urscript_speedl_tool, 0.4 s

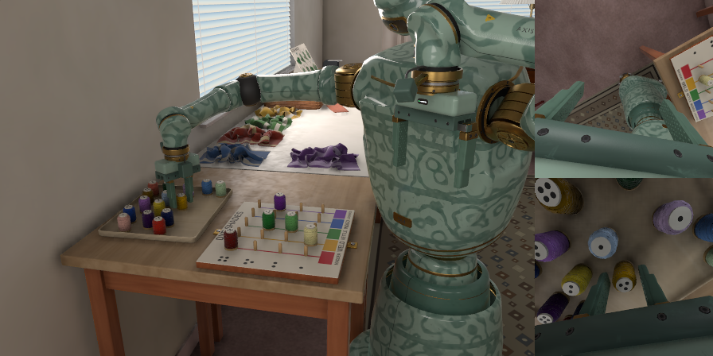R -247 493 1185, 0 100 0, 71 0 70, 42. L 240 248 696, 0 100 0, -51 0 86, 110. Base. Camera 524, -1 35 94, 100 3 0

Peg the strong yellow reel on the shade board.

speedl(in_tool([0.002, 0.001, 0.001, -0.01, 0.00, 0.00]), a=5) # right
rq_move(210) # right
speedl(in_tool([0.000, 0.000, 0.000, 0.00, 0.00, 0.00]), a=5) # left
rq_move(0) # left
set_base([0.000, 0.000, 0.000])
